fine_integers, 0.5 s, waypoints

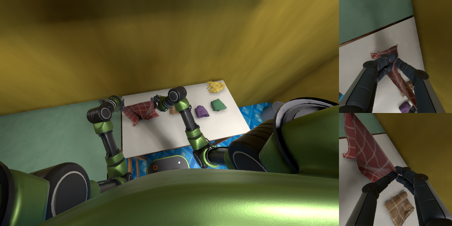R 521 2 213, 68 38 -63, 73 -46 50, 0, tips 0 -5 147, 12 6 148, -12 7 148. L 521 219 214, 39 -2 -92, 82 -44 36, 0, tips 0 5 146, 12 -5 148, -12 -5 147. Base. Head -11 63. Camera 95 -12 853, 45 -9 -89, -19 -98 0
52076,202,21330,22648,15854,13098,0,0,-516,14663,1151,552,14812,-1151,718,14762,52066,21923,21385,24376,15150,4799,0,0,453,14647,1152,-507,14812,-1151,-495,14663,0,0,0,-1917,10984

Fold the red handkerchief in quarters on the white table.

57926,166,18365,23669,16703,12895,7,0,845,14032,1152,-561,14313,-1152,-308,14303,57988,21946,18322,24488,15373,4244,4,0,-936,13956,1151,752,14256,-1152,408,14278,-1,4,3,-1933,10984
